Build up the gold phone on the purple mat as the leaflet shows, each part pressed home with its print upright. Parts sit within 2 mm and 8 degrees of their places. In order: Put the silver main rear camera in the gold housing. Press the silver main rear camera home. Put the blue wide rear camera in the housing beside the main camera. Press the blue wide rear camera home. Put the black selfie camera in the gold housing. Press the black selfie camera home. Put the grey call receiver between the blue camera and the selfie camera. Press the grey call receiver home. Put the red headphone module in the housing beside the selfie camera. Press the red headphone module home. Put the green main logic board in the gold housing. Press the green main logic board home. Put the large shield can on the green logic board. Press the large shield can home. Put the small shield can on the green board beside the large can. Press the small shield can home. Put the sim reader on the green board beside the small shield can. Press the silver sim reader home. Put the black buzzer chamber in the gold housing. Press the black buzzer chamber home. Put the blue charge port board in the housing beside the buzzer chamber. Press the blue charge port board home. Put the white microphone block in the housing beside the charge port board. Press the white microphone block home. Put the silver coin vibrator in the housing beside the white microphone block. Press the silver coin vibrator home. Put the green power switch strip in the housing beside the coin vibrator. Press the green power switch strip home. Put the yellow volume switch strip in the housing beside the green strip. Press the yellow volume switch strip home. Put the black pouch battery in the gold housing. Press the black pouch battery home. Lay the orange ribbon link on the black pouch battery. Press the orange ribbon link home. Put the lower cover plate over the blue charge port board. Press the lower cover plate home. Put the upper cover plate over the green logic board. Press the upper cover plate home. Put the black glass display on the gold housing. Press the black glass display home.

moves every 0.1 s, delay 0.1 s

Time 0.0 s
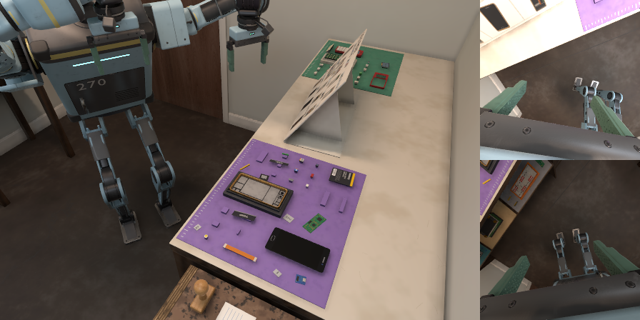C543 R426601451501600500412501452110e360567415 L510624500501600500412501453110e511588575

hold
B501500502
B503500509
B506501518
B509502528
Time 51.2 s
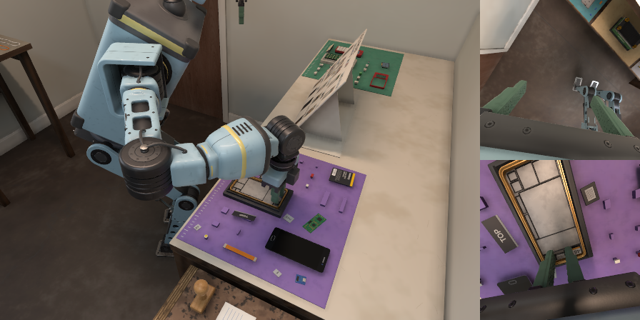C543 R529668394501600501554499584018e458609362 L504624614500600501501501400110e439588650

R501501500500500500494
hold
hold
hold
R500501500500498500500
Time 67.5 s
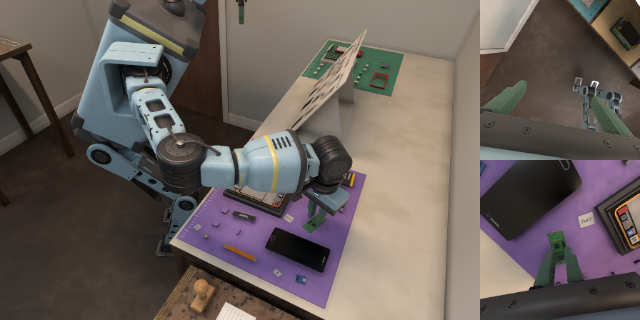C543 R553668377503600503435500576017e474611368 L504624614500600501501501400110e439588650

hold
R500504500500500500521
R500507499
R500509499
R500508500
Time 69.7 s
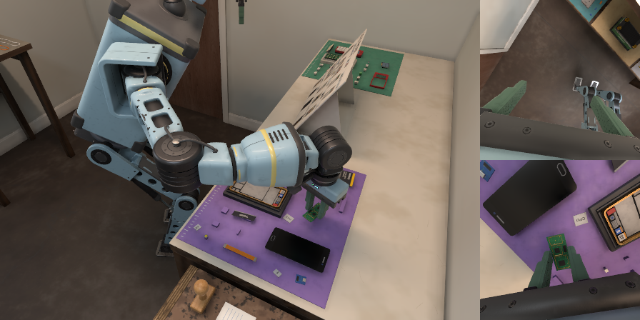C543 R551662379503600502432501573028e472610367 L504624614500600501501501400110e439588650

R459501530500483500500
R457504532501482500500
R462506528501484501500
R471510521501488501500
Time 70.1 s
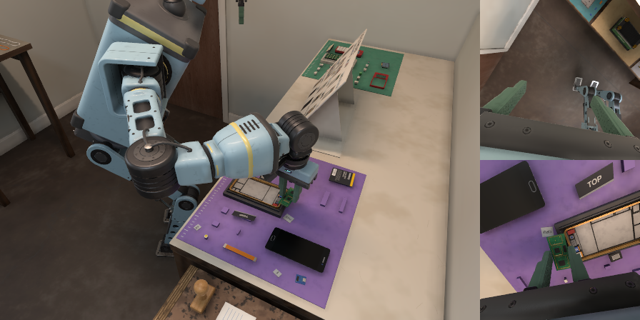C543 R534661391504600502416502555028e459609362 L504624614500600501501501400110e439588650

R483512513501493501500
R493511505
R499507500
R500503500500500500500
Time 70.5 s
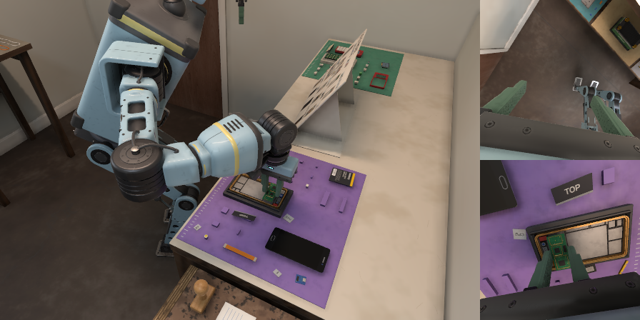C543 R525666397502600503411501545028e454610361 L504624614500600501501501400110e439588650

hold
R500500500
hold
R500501500
R500502500
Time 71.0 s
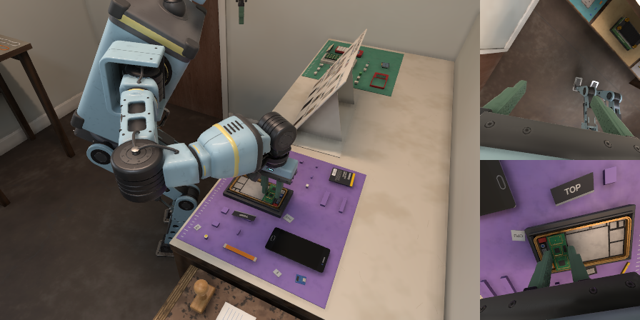C543 R525666397502600503411501545028e454610361 L504624614500600501501501400110e439588650

R500502500
R501502500
R501502500
hold
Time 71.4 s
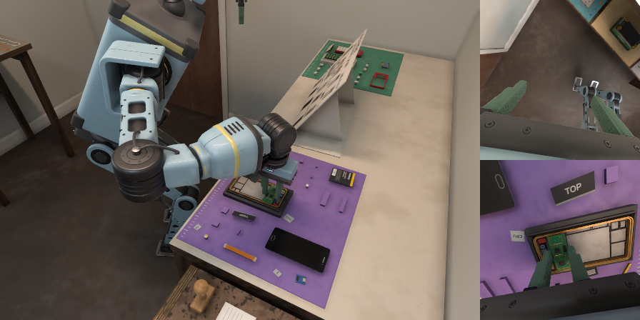C543 R525667397502600503411501545028e455610361 L504624614500600501501501400110e439588650

hold
hold
R499500500500500500505
hold
hold
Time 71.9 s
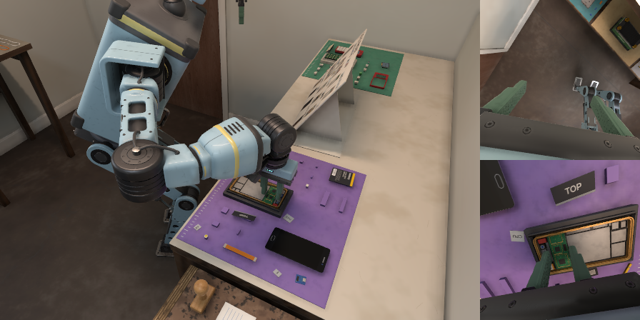C543 R525668397502600503411501545033e454610361 L504624614500600501501501400110e439588650

hold
R500499500
R500496500
R498495501
R494497503499500500500
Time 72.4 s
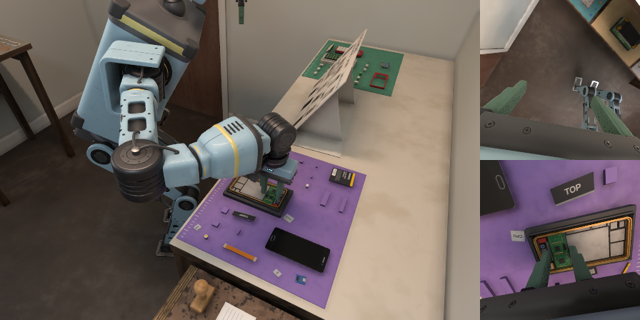C543 R525666397502600503411501545033e454610361 L504624614500600501501501400110e439588650

R491499505498500501500
R489500506498500501500
R491504504
R496509502
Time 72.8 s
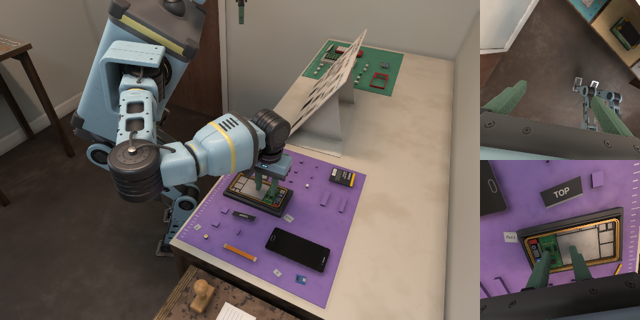C543 R521666399502600501411501545033e453610361 L504624614500600501501501400110e439588650

R499513500
R500513500
R500514500500500501500
hold
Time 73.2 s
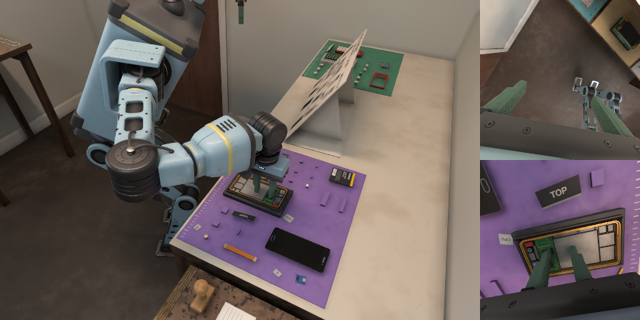C543 R521669400503600500411503545032e452610361 L504624614500600501501501400110e439588650

hold
R500499500
R500487499501499502500
R504481496501492501500
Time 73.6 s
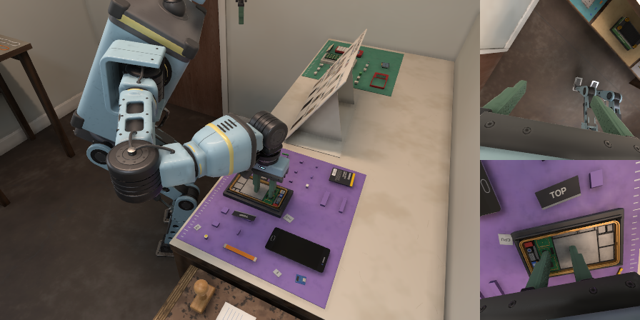C543 R521668400502600500410501544033e452610361 L504624614500600501501501400110e439588650

R507484492500483501500
R512492486501471501500
R517498481501461502500e508498501
R518501478501457501500e510497501
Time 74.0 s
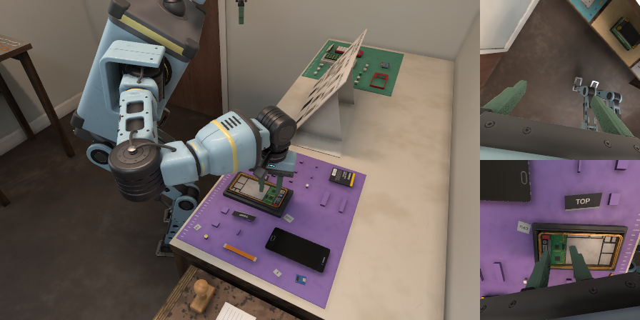C543 R525662395500600501401500513033e454610361 L504624614500600501501501400110e439588650

R518500478502457501500
R518501478502456500500
R517503478502458500500
R513507482502467500500
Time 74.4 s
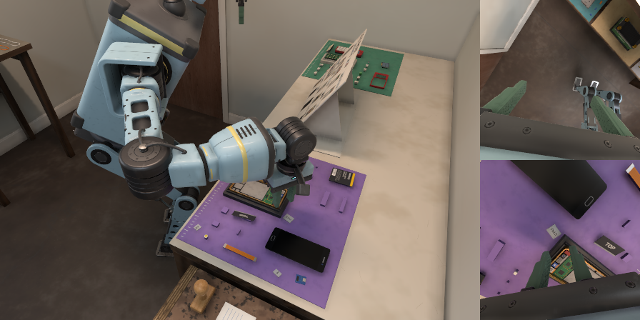C543 R533663385499600503414500449033e458609362 L504624614500600501501501400110e439588650

R509509488501477500500
R505507494500488500500
hold
R500500499500499499500
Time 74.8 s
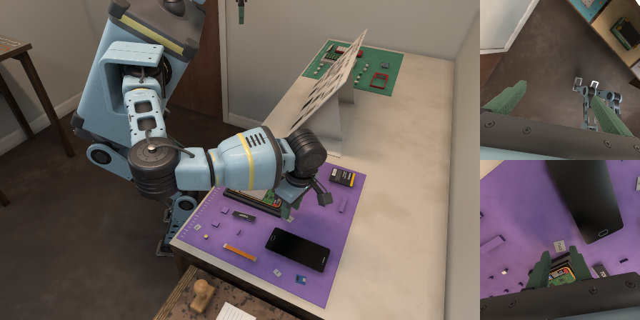C543 R536666381497600504432501427033e462610363 L504624614500600501501501400110e439588650

hold
R500500500
R500501501
R500506501
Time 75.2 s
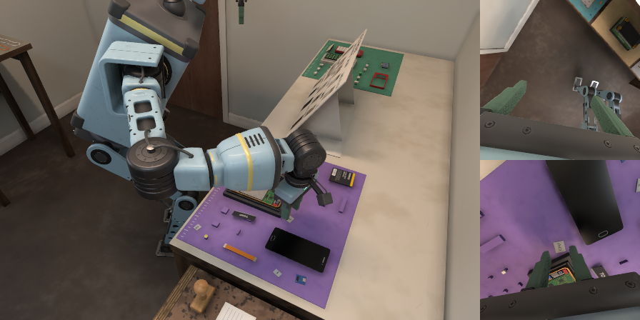C543 R536666380498600504432502426033e461610363 L504624614500600501501501400110e439588650

R500512500
R499514500
R499514500
R500510500
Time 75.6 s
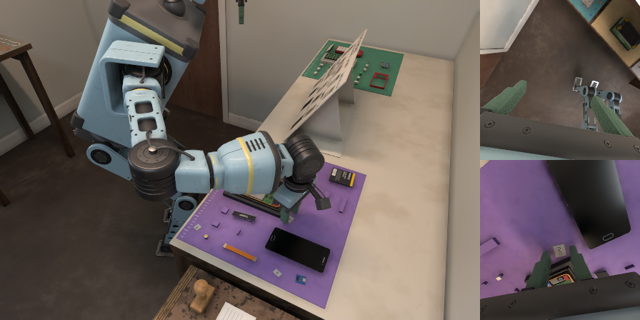C543 R536670381498600504432502426033e461611363 L504624614500600501501501400110e439588650

R500507501
hold
hold
R500501500500500501485
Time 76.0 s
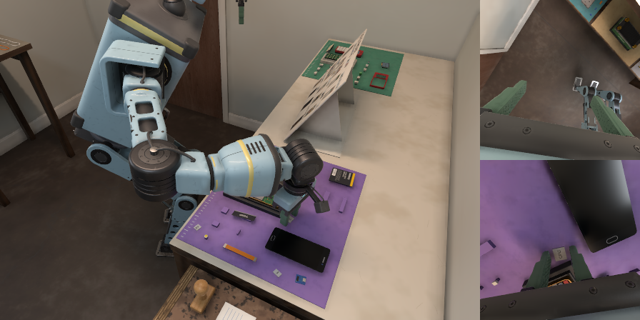C543 R536673381498600504432502426033e461612363 L504624614500600501501501400110e439588650

hold
hold
R499502499500501500500
R499501499
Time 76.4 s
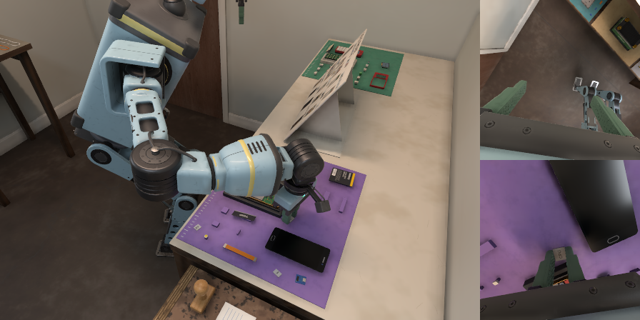C543 R536673381498600504432501426020e462612363 L504624614500600501501501400110e439588650

R499496499
R499489500
R500480500
R500476501500501500500
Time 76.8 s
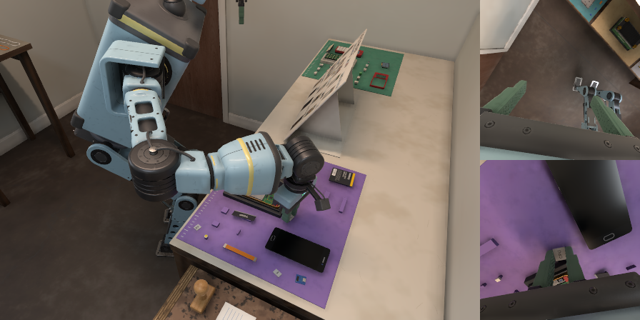C543 R536669381498600504432501427020e461611363 L504624614500600501501501400110e439588650

R499480505500508500500
R496487510500517500500
R493494516499529500500
R491498522499538500500
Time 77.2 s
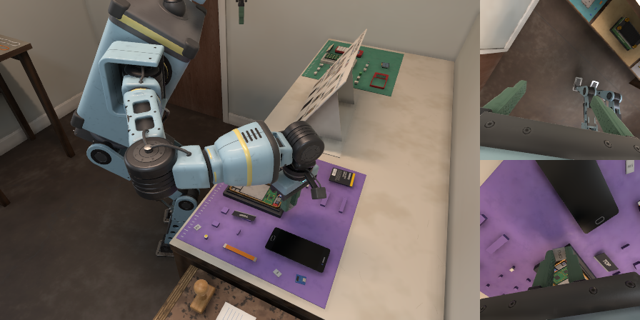C543 R535662384499600504419501441020e461610363 L504624614500600501501501400110e439588650

R490500524500542500500e495497498
R490501523500544500500e494496498
R490500523500544499500
R490501522501542499500
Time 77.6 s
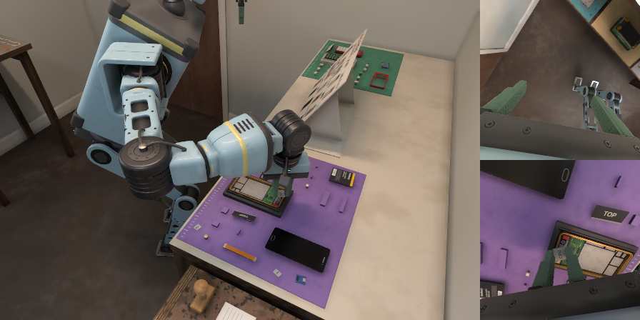C543 R530662394501600504400501501020e458609362 L504624614500600501501501400110e439588650

R492503517501533500500
R494506511501523500500
R497510506501512500500
R499512501
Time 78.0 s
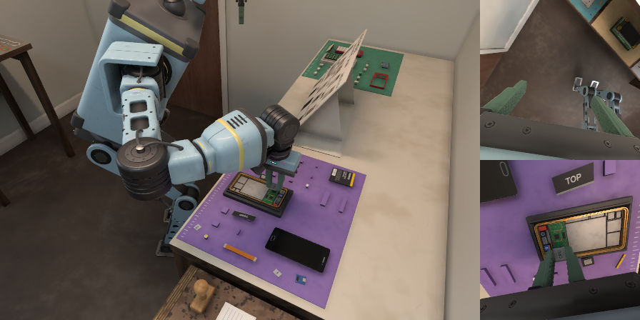C543 R527664401504600505410501544020e457609362 L504624614500600501501501400110e439588650

R500510500
R500506500
R500503500
hold
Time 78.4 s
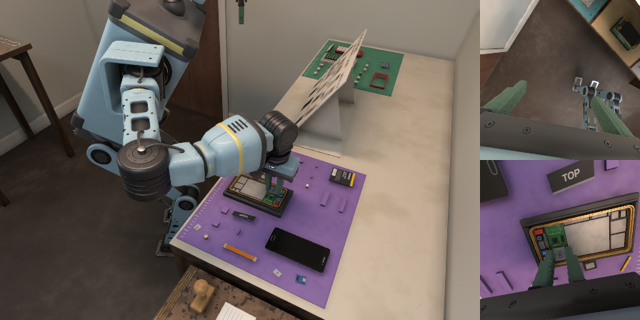C543 R527667401503600505411501545020e457610362 L504624614500600501501501400110e439588650

hold
R500500500500500500505
hold
hold
hold
